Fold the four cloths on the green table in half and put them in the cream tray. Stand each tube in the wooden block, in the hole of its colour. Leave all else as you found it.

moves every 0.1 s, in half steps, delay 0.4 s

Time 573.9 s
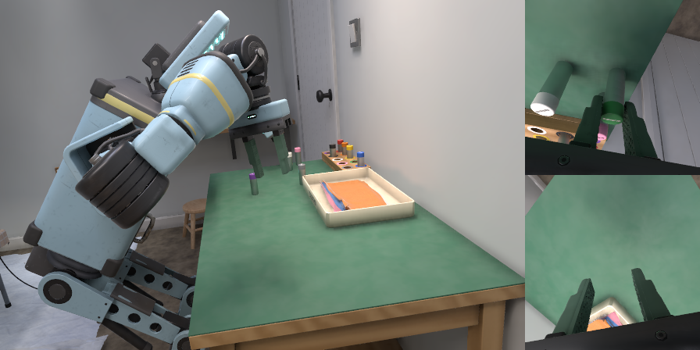C516 R499554424514599494409515539045e446537378 L514585601548588505490500599024e438541658

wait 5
L500486500
L500468500
L500450500
L500440500498498500500
L504432498
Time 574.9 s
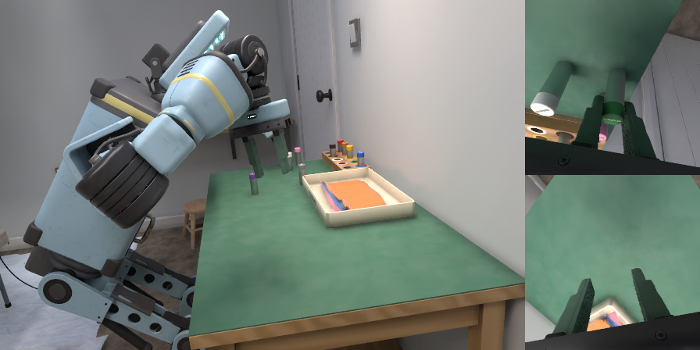C516 R499554424514599494409515539045e446537378 L514585601547588505490500599022e438541658

L513432491500500500500
L530438481500502500500
L547450468e551468467
L562468458e560468460
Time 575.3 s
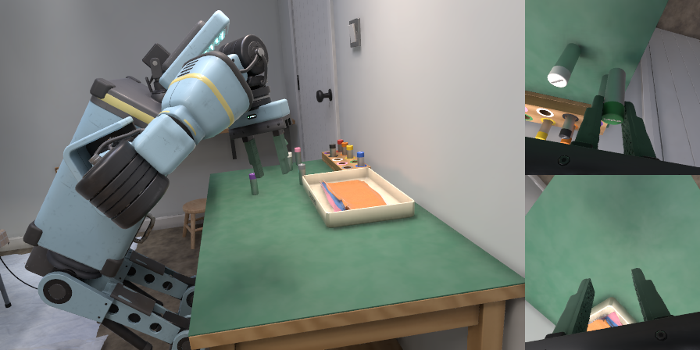C516 R499554424514599494409515539045e446537378 L514575601548588505489500599022e438538658

L571484451500502500500
L578496447
L580500446500502498500
L582500446500502498500
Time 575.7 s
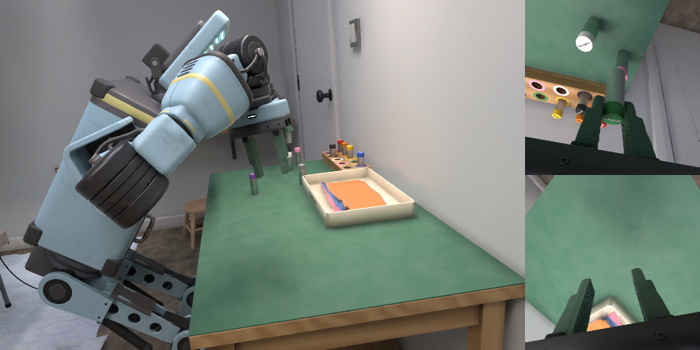C516 R499554424514599494409515539045e446537378 L521561596547588504490501599022e445532653

L584500444500502498500
L582500444500502498500
L582500446
L582500446500502498500
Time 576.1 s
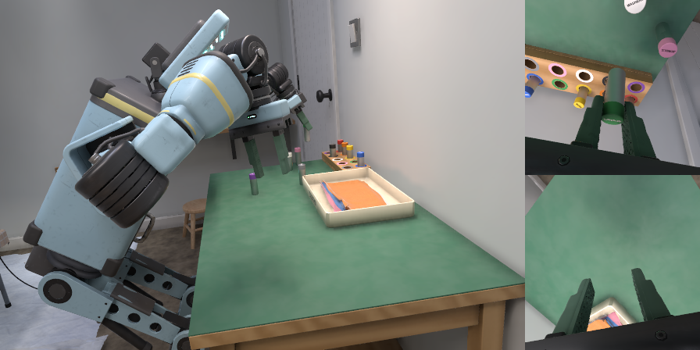C516 R499554424514599494409515539045e446537378 L538560585547588504491501600022e460528642

L580502446
L569508454500502498500
L556518463
L541528474500502498500
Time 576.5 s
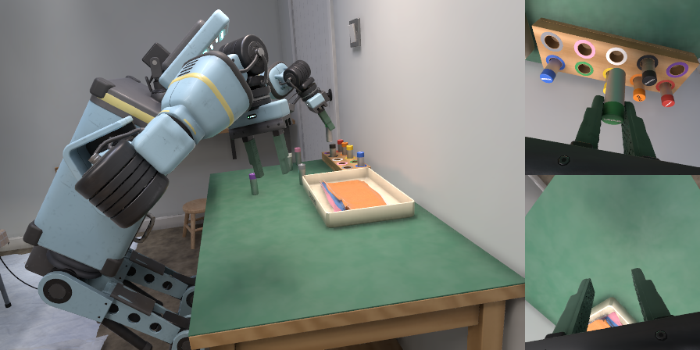C516 R499554424514599494409515539045e446537378 L555560573547588503493501600022e473528626

L528538481
L515542489
L506540499
L502534500
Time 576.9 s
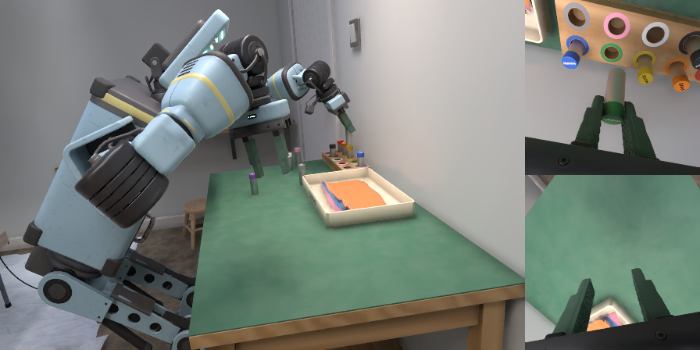C516 R499554424514599494409515539045e446537378 L569563563548588502494500600022e482529610

L500524500
hold
hold
L500500502
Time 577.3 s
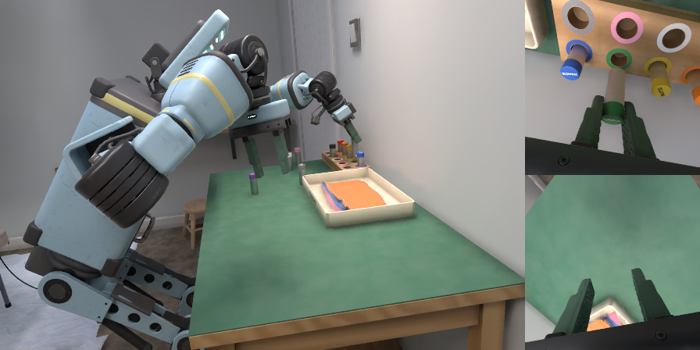C516 R499554424514599494409515539045e446537378 L572571562548588502494500600022e484533606

hold
hold
hold
L500504498
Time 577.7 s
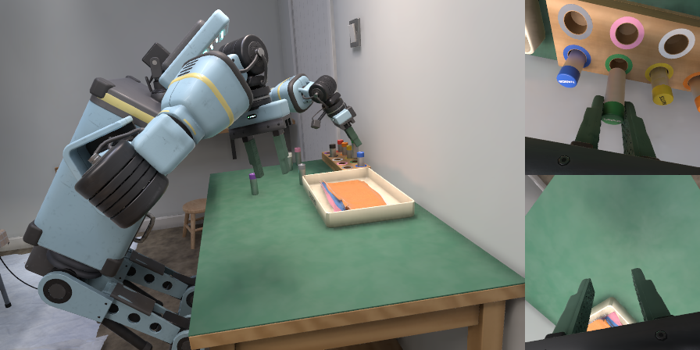C516 R499554424514599494409515539045e446537378 L572573561548588502494500600022e484534606

L498506498
L498510500
L500512500
L500512500
L500506500
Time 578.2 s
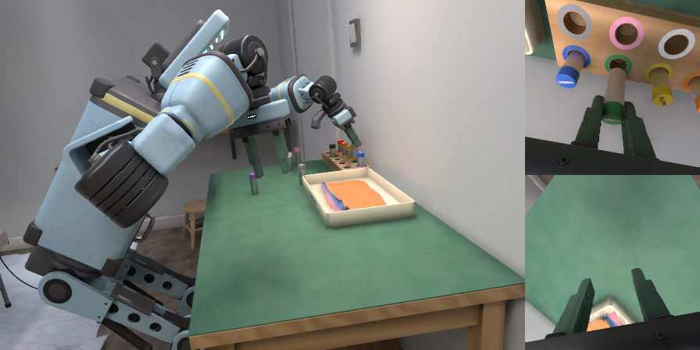C516 R499554424514599494409515539045e446537378 L572574561548588502494501600022e484535607

L500502500
hold
hold
hold
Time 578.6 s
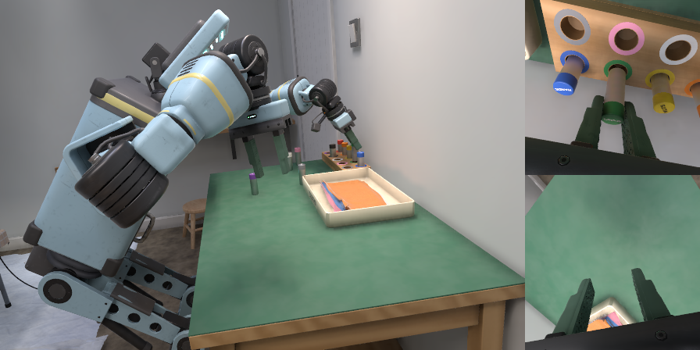C516 R499554424514599494409515539045e446537378 L572576561548588502494500600022e484536607

hold
L500502500
L500504500
L500506500
L500506500
L500508500
L500510500
L500512500
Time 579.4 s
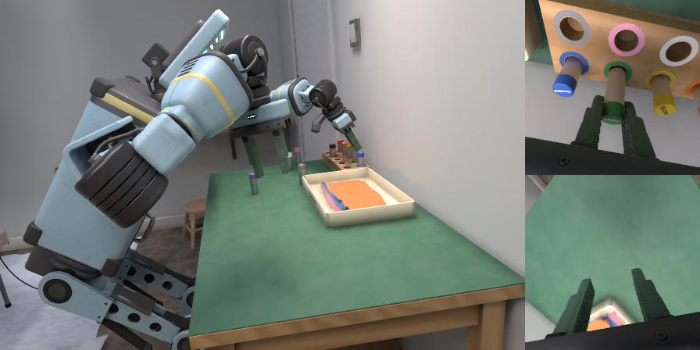C516 R499554424514599494409515539045e446537378 L572577561548588502494500600022e484536607

L500512500
L500512500
L498510500
L500510502
